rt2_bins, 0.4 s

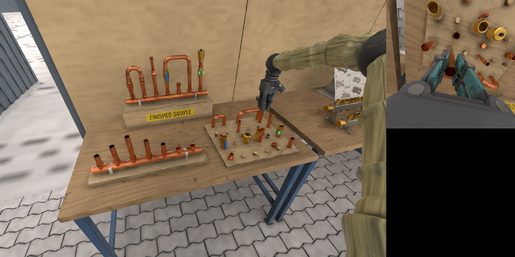R 876 -608 161, 0 0 -100, -3 100 0, 18. Base. Head -14 37. Camera 135 -23 649, 78 -19 -60, -24 -97 0

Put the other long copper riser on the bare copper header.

0 116 181 154 128 128 128 254 128 128 128 128 128
